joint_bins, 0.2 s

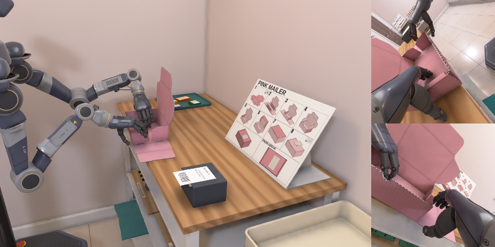R joints -28 8 7 116 -24 -67 21, 510 -113 895, 41 -3 -91, 91 -6 41, 62, tips 15 8 125, 21 85 125, 4 86 125, -12 86 122, -28 89 109. L joints 16 57 -30 55 61 -95 -78, 589 118 867, 10 1 -99, 5 100 2, 96, tips 15 12 123, 21 -106 124, 4 -107 125, -12 -107 121, -28 -104 102. Torso joints 531. Base. Camera 300 -1234 1419, 33 86 -38, 93 -36 0

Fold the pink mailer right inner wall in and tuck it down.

130 127 129 129 131 129 125 165 128 128 128 128 128 128 128 128 128 128 128 128 128 128 128 128 128 128 128 128 128 128 255 128 128 128 128 128 128 128 128 128 128 128 128 128 128 128 128 128 128 128
